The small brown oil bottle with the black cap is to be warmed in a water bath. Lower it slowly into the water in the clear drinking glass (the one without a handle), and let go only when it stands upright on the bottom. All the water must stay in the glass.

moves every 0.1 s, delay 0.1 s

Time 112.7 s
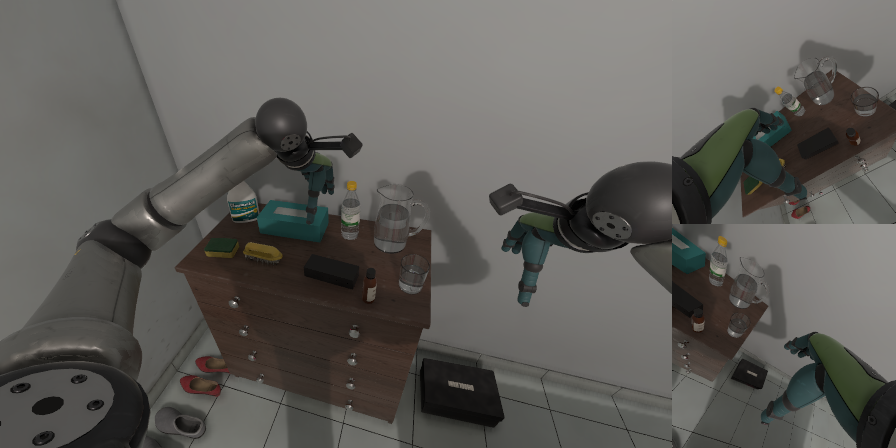C537 R572586330500600500529500596096t515488623i521606624m504606625r487607622l472604602e613577246 L491585377500600499471499404096t515512623i521394624m504394625r487393622l472396602e411579335

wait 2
Li501500500r500511501l500502501
Li502500500m501500500r500542494l502524507
Lm502500500r502564467l506554496
Lr503553448l507562468
Li501500500r502524454l504539454
Lr501504475l502513462
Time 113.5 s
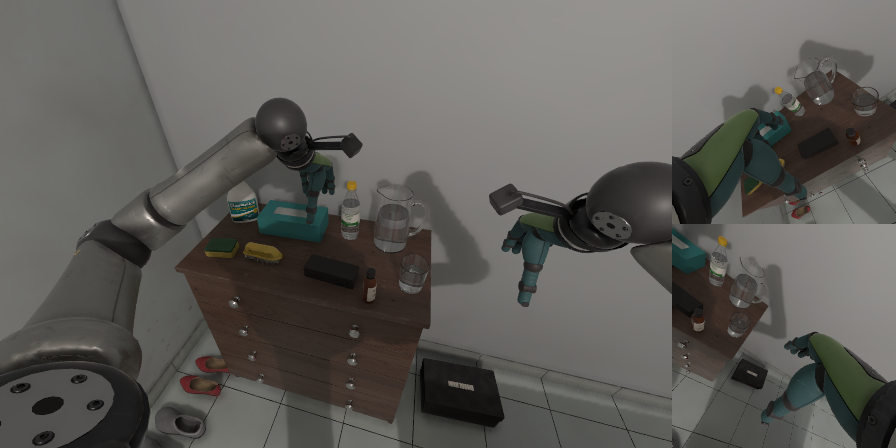C537 R572586329500600500529500596096t515488623i521606624m504606625r487607622l472604602e613577246 L491585377500600499471499404096t515512623i523394624m506394625r489456593l477449599e411579335

Ll500499483
Li500502501r500500496l501500495
L503502500t500494501i500509501m500506500l501500498
L507506501t500489501i500514501m500512500
L514512501t500488501i500512500m500512500l500500499
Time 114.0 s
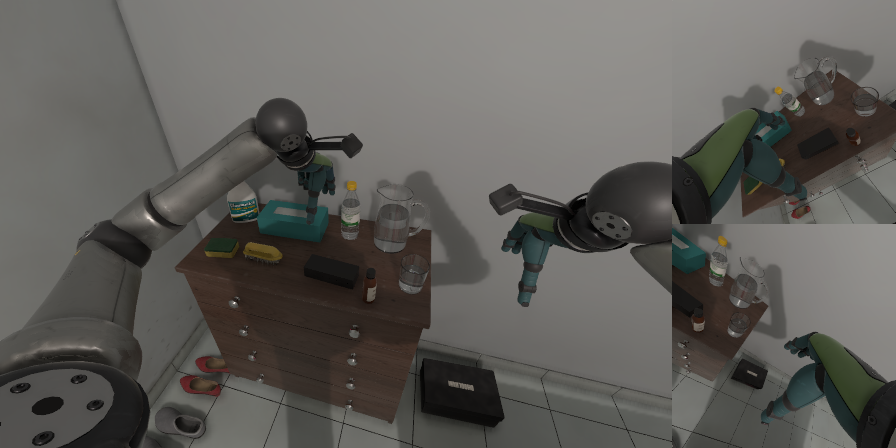C537 R572586330500600500529500596096t515488623i521606624m504606625r487607622l472604602e613577247 L491585377500600499471499404096t515512623i524395625m506394625r490460567l479461561e412579335

L522518502t500487500i500510499m500512500
L530525503t500487500i500504500m500512500
L536531504t500494500i500505500m500506500
L537537503501500500500t500495500i500504500m500505500
L534540503t500496500i500503500m500501500
